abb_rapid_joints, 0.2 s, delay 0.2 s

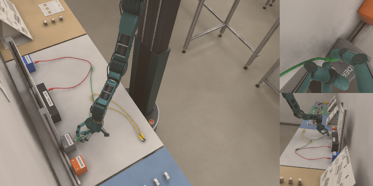R joints -30 25 62 -4 -82 39, 575 199 891, 72 -11 -69, 68 -10 72, 29, tips 0 30 106, 17 10 153, -17 10 153. Torso joints 811. Base. Camera 801 755 2256, -42 -35 -84, -75 65 10
MoveAbsJ [-29.9,25.1,61.6,-4.1,-81.8,38.8], vmax, fine, tool0;
g_MoveTo 29.4;
Set_thumb [0.0,30.1,106.5];
Set_index [16.7,9.6,152.6];
Set_middle [-17.0,9.8,152.7];
Set_torso [811.0];
Set_base [0.0,0.0,0.0];

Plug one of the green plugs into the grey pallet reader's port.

MoveAbsJ [-29.9,24.9,61.9,-3.8,-82.2,38.8], vmax, fine, tool0;
g_MoveTo 21.8;
Set_thumb [0.0,30.0,106.5];
Set_index [7.7,4.6,152.6];
Set_middle [-9.0,4.8,152.7];
